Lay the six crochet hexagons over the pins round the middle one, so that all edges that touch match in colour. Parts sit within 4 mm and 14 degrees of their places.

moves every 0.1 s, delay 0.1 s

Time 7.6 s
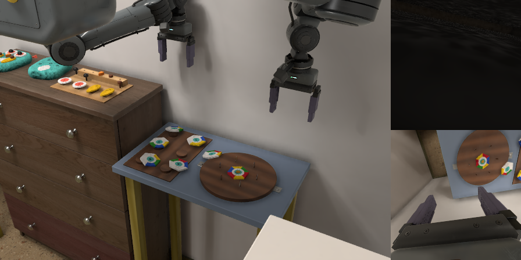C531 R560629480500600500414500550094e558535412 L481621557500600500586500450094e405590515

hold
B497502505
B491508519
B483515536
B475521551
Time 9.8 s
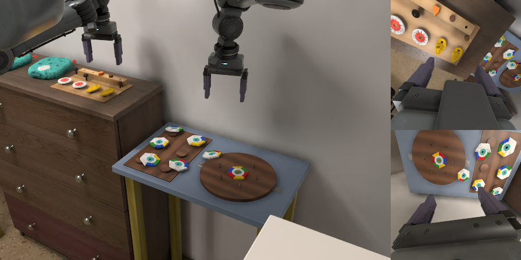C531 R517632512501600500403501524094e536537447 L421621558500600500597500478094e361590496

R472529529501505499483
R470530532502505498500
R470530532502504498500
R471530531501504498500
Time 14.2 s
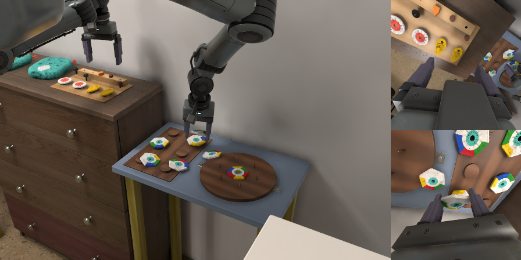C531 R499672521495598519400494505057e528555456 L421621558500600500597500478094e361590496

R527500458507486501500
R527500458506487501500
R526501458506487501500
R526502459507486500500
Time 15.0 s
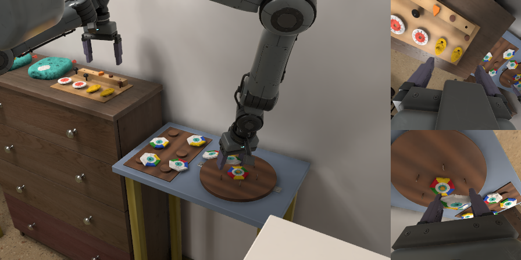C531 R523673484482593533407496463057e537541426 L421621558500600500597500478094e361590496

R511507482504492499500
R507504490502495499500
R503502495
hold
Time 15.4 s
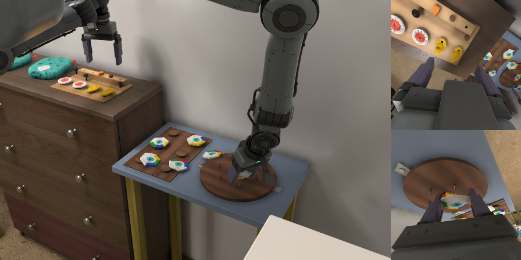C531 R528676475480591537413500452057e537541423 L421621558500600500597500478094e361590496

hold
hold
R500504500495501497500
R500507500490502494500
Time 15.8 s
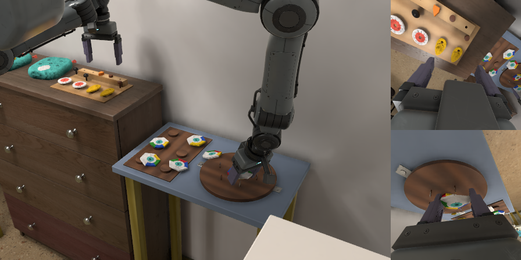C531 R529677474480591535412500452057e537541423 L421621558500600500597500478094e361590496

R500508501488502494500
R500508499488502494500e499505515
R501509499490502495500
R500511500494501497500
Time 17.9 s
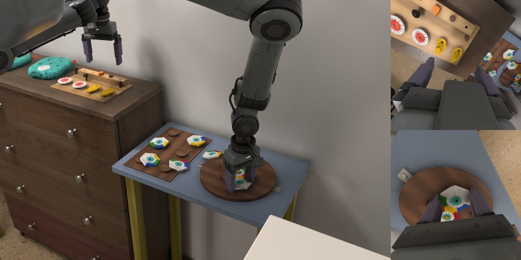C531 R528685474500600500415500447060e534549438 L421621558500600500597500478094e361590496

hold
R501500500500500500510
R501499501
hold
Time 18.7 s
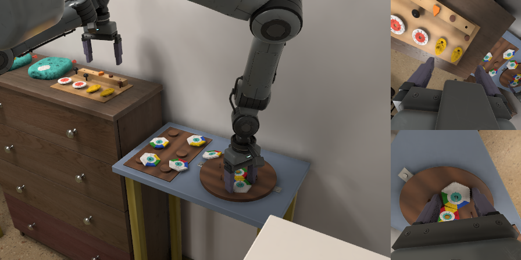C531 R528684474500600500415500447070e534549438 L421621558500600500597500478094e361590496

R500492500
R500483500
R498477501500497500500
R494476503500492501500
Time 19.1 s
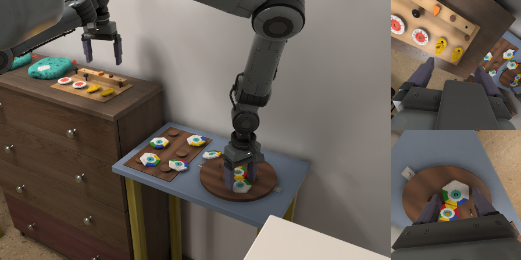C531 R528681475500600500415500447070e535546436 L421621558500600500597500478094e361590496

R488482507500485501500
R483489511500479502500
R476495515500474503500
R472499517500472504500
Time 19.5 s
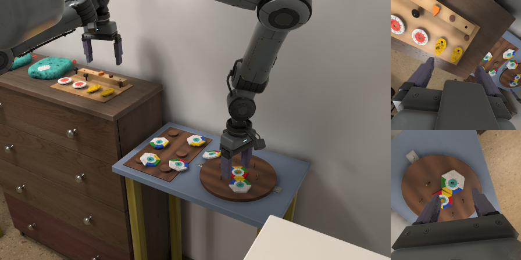C531 R524672477498600500428499430070e537542435 L421621558500600500597500478094e361590496

R470500519501471504500e496506521
R470500519502471504500
R470500519502471504500
R469501518502471504500
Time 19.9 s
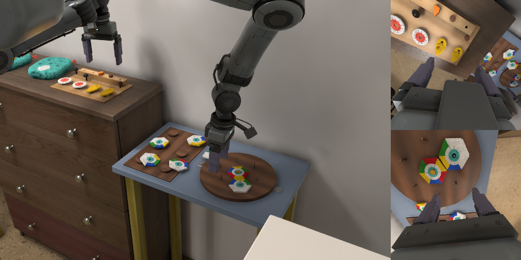C531 R511672486492600500465497406070e535544442 L421621558500600500597500478094e361590496

R470501519503471504500
R470502519503471505500
R470505518503472505500
R471507518504472504500
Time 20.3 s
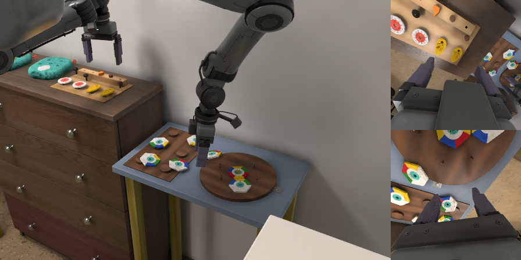C531 R497673494486599499510500401070e532548451 L421621558500600500597500478094e361590496

R475509515505474503500e489507523
R480509512504477503500
R488507508503483502500
R493505505502490501500
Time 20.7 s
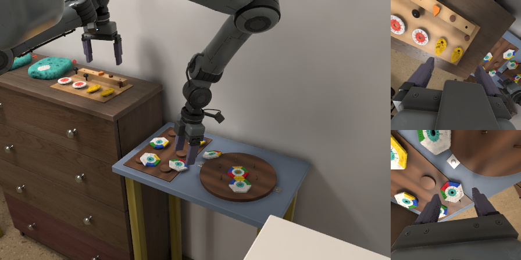C531 R486676501481598498548507413070e527551461 L421621558500600500597500478094e361590496

R497503501501495501500
hold
hold
R500500500
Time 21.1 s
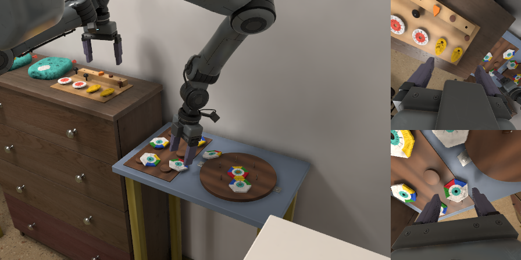C531 R484678502480598498557510418070e526552463 L421621558500600500597500478094e361590496

hold
R498505500499500498500
R497511499498500497500
R496514499498500498500
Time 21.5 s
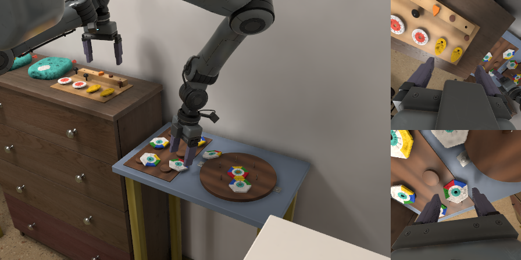C531 R484679502482598497557508418070e525553464 L421621558500600500597500478094e361590496

R497513499
R499509500
R499506500500500500487
hold
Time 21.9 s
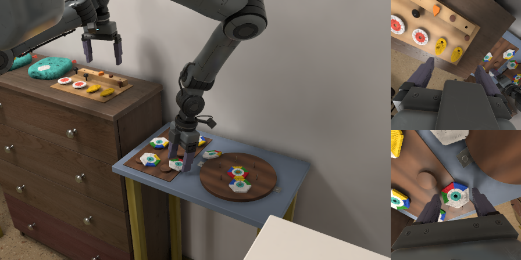C531 R483684502483598496557506418070e522557466 L421621558500600500597500478094e361590496

R499501500
R500501500
hold
hold
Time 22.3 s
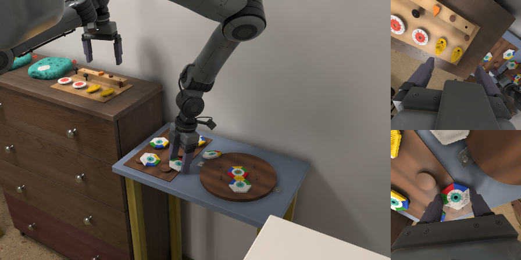C531 R483685502483598496557506418057e522558467 L421621558500600500597500478094e361590496

hold
hold
hold
R500494500
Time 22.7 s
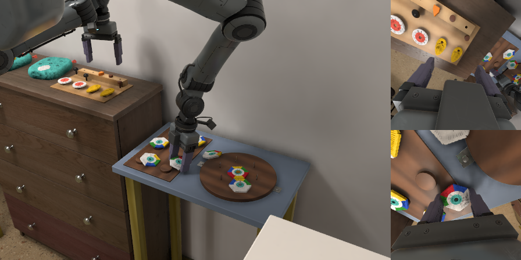C531 R483685502483598496557506418057e522558467 L421621558500600500597500478094e361590496

R501488500
R504482498499502499500
R508479495499505498500
R515480491499510497500
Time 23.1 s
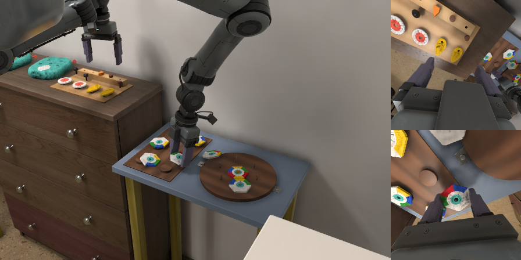C531 R484679501484599496555505417057e524555465 L421621558500600500597500478094e361590496

R523483486499514496500
R532489481499516495500
R538496477499517494500
R540502476500518494500e511490476
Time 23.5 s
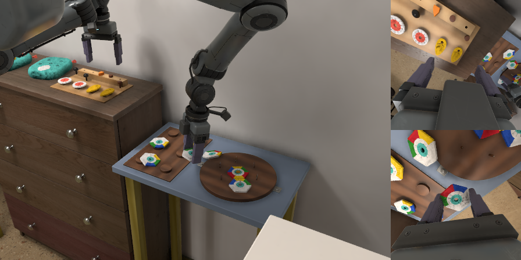C531 R495672494490599497536501407057e531549456 L421621558500600500597500478094e361590496

R540506477500518494500e509491479
R534508480500517495500
R526509484501515496500
R517507490501511497500
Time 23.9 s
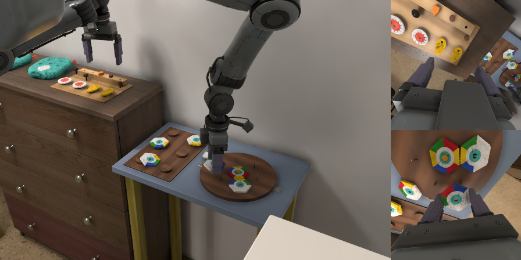C531 R511675484498600499510499400057e534545446 L421621558500600500597500478094e361591496

R511504494500507498500
R505502498500503499500
hold
hold
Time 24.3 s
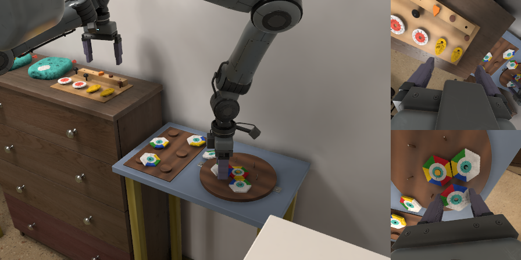C531 R515677482500600500501500400057e535546444 L421621558500600500597500478094e361590496

R499506500500500500500
R498512500500501500500
R498514500
R500513500
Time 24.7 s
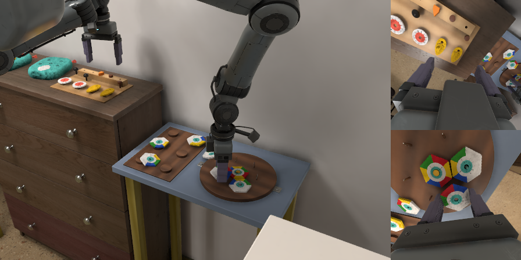C531 R515680482500600500500500400057e534547445 L421621558500600500597500478094e361590496

R500510500
R500507500501500500513
hold
hold
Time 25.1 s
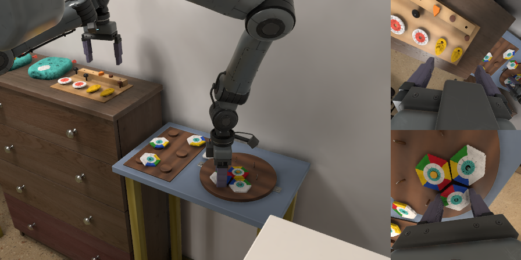C531 R515684482500600500500500400057e533550446 L421621558500600500597500478094e361590496

hold
hold
hold
R500491500
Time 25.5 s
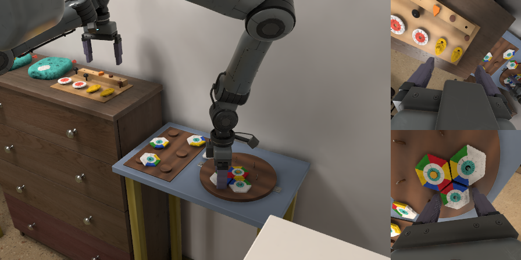C531 R515684482500600501500501400070e533550446 L421621558500600500597500478094e361590496

R500482500
R498477503500497500500
R494476506499494500500
R487482513499489500500
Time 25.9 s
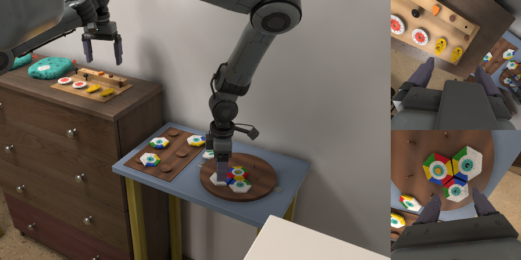C531 R514676483500600501503501400070e535546444 L421621558500600500597500478094e361590496

R481489520500485500500
R473495527500481500500e492505526
R468499532500480500500e488507535
R466500534500479500500
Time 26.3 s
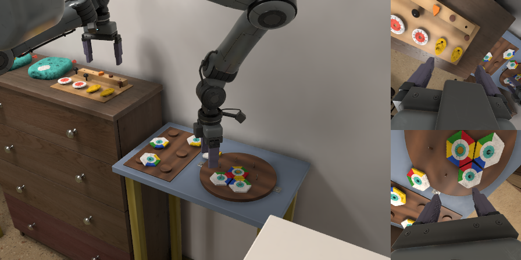C531 R505672493500600500527500404070e534546450 L421621558500600500597500478094e361590496

R466500533500479500500
R466500534500479500500
R466500535500479500500
R466501534500480500500
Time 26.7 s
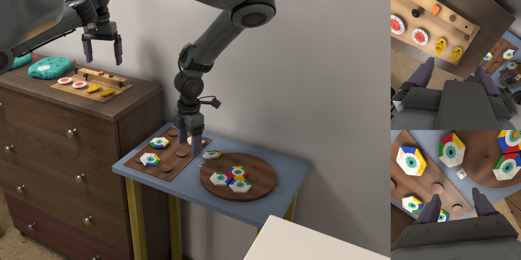C531 R489672508500600500557500418070e526550466 L421621558500600500597500477094e361590496

R466502533500480500500
R466504534500479500500
R467505533500479500500e466504535
R472507528500481500500
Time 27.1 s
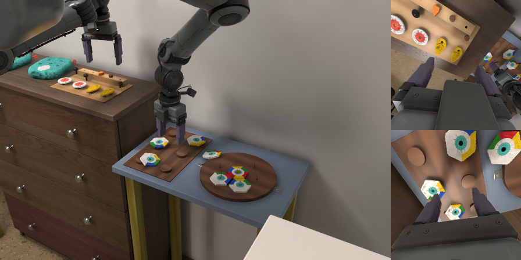C531 R474673523500600500580500440070e514553481 L421621558500600500597500478094e361590496

R479507522500483500500
R486506513500488500500
R492503508500493500500
R497502504500496500500
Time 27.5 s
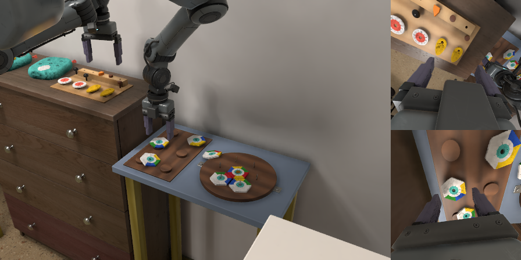C531 R466676532500600500591500459070e502555491 L421621558500600500597500478094e361590496

hold
hold
hold
hold
R500506499
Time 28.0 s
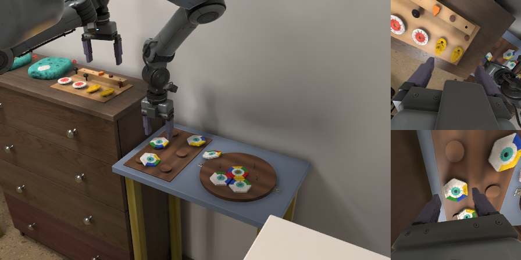C531 R465676532500600500592500462070e501555492 L421621558500600500597500478094e361590496

R500512499501501499500
R499514499
R499513501
R500510500
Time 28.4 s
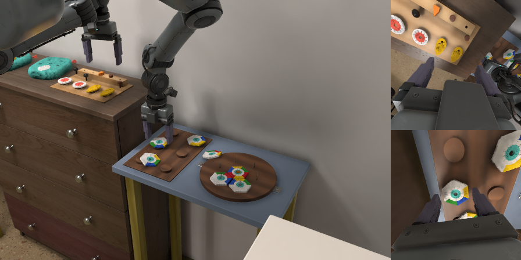C531 R465681532501600500592500461070e499558492 L421621558500600500597500478094e361590496

R500506500500500500487
hold
R500501500
hold
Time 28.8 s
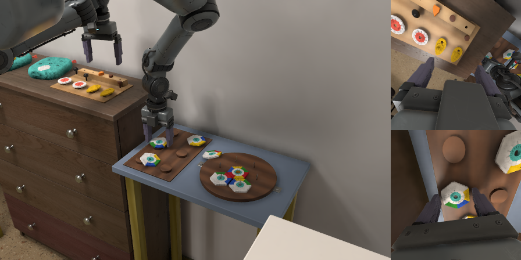C531 R465684532501600500592500461069e497560492 L421621558500600500597500478094e361590496

hold
hold
hold
hold
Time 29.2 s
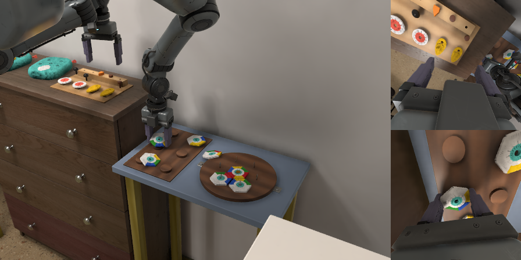C531 R465684532501600500592500461057e497560492 L421621558500600500597500478094e361590496

R500500500500500500496
R500499500
R500499500500500500496
hold
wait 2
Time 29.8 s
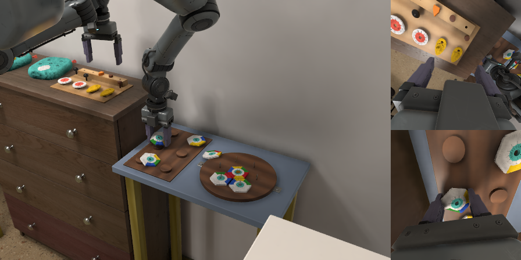C531 R465683532501600500592500461053e497560492 L421621558500600500597500478094e361590496

hold
R500492500
R500484500
R504478499500498500500
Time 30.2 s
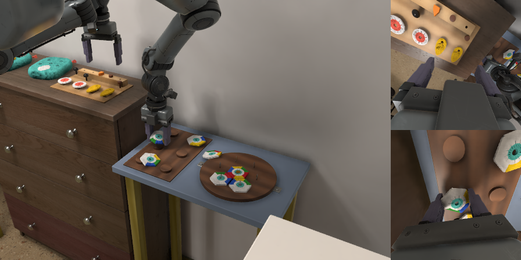C531 R465681532501600500592500461053e498559492 L421621558500600500597500478094e361590496

R509478495500495500500
R515483490500490501500
R522490484499485500500
R531495479499483500500
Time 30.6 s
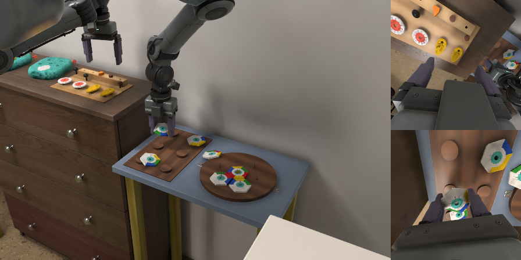C531 R470673529500600500596500472053e506552490 L421621558500600500597500478094e361590496

R537499475500481501500
R540500472500480500500e526485480
R539501472500481500500e525489476
R539501474500481500500e525493471
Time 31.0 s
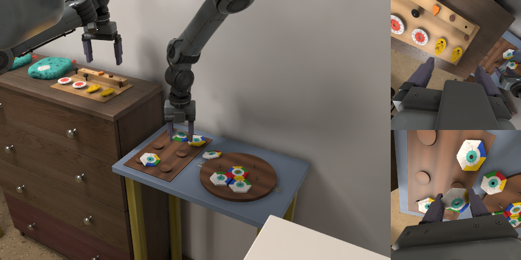C531 R486672517500600500600500501053e517546482 L421621558500600500597500477094e361590496

R540503472500481500500e523496469
R540505472500481500500e520498468
R538507473499480500500e517501466
R533508478500481500500
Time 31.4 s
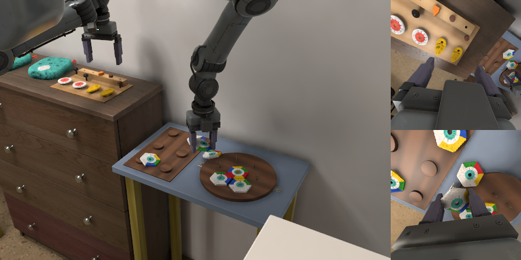C531 R504674505500600500595500530053e527544468 L421621558500600500597500478094e361590496

R526509482500484500500
R517507489500489500500
R510504494500493500500
R504502498
